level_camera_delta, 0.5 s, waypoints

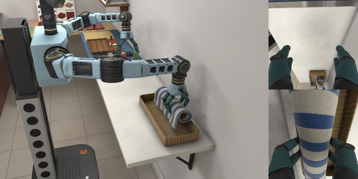R 204 642 946, 0 100 0, -96 0 -29, 48, tips 19 -30 130, 19 35 131, -19 35 131, -19 -29 131. L -35 578 1503, 7 97 -25, 96 0 27, 112, tips 19 66 131, 19 -66 131, -19 -66 131, -19 66 131. Base. Camera 730, 1 50 87, 100 -1 0

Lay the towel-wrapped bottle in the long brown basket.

R475545487500500500485t500522494i500466490m500464489r500531489 L500500500500500500500t500500500i500500500m500499500r500500500 B500500500
